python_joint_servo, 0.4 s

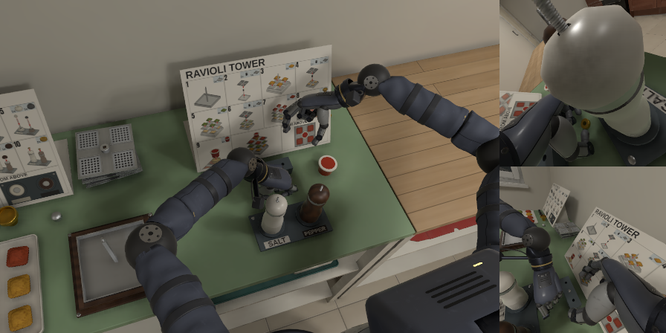R joints 88 44 -88 79 118 -56 -5, 601 -131 182, -30 35 -89, 76 64 -1, 64, tips 15 7 124, 24 86 125, 7 86 125, -10 40 66, -21 40 60. L joints 79 16 -99 73 113 -49 -53, 527 -50 6, -1 0 -100, 13 99 0, 18, tips 17 -24 106, 17 -70 107, 6 -44 74, -10 -40 66, -21 -39 60. Torso joints 712. Base. Camera 98 266 1015, 46 -24 -85, -35 -93 7
right.servo_j([1.540, 0.760, -1.531, 1.374, 2.068, -0.984, -0.082])
right.gripper.move(0.064)
right.move_thumb(0.015, 0.007, 0.124)
right.move_index(0.024, 0.086, 0.125)
right.move_middle(0.007, 0.086, 0.125)
right.move_ring(-0.010, 0.040, 0.066)
right.move_little(-0.021, 0.040, 0.060)
left.servo_j([1.371, 0.278, -1.735, 1.275, 1.971, -0.850, -0.929])
left.gripper.move(0.018)
left.move_thumb(0.017, -0.024, 0.106)
left.move_index(0.017, -0.070, 0.107)
left.move_middle(0.006, -0.044, 0.074)
left.move_ring(-0.010, -0.040, 0.066)
left.move_little(-0.021, -0.039, 0.060)
torso.move(0.712)
base.move(0.000, 0.000, 0.000)

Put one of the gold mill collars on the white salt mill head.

right.move_index(0.023, 0.086, 0.125)
right.move_little(-0.022, 0.040, 0.059)
left.servo_j([1.353, 0.274, -1.735, 1.263, 1.964, -0.842, -0.940])
left.gripper.move(0.019)
left.move_middle(0.006, -0.043, 0.074)
left.move_ring(-0.010, -0.041, 0.066)
left.move_little(-0.021, -0.038, 0.060)
